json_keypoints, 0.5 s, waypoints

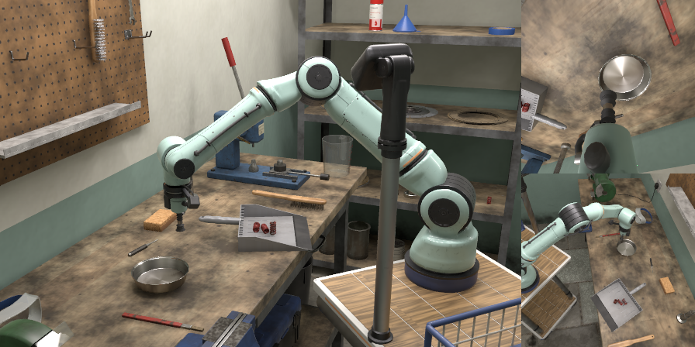R 570 504 162, 0 0 -100, -40 91 0, 40. Camera -756 797 789, 88 -34 -34, -36 -93 -2
{"arm": {"points": [570.0, 504.2, 282.1, 582.2, 476.4, 162.2, 557.9, 531.3, 162.0]}}

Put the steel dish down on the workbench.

{"done": true}
